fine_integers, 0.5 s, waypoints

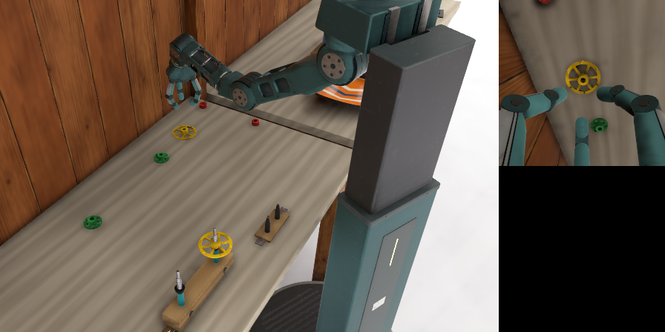R 666 126 928, 0 0 -100, -96 27 0, 45, tips 0 -30 153, 27 15 153, -27 15 152. Base. Camera -664 793 1855, 63 -45 -63, -57 -82 1
66631,12579,92756,18910,-25077,-7,4470,0,-3050,15252,2671,1542,15301,-2651,1530,15222,0,0,0

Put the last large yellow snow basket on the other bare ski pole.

66659,12595,87166,18911,-25075,-6,4578,0,-3059,15251,2676,1514,15306,-2650,1552,15217,7,0,5
